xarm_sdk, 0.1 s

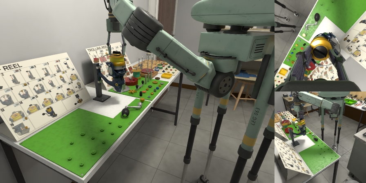R 469 -393 289, 0 0 -100, 94 -35 0, 54. Base. Camera 791 367 431, -46 -79 -41, -87 50 1
arm.set_servo_cartesian([468.7, -393.0, 289.2, 179.9, 0.0, 69.4])
arm.set_gripper_position(385)
base.move(0.0, 0.0, 0.0)

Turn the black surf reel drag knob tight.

arm.set_servo_cartesian([468.8, -393.2, 289.1, 179.9, 0.0, 97.4])
base.move(-0.1, -0.2, 0.0)
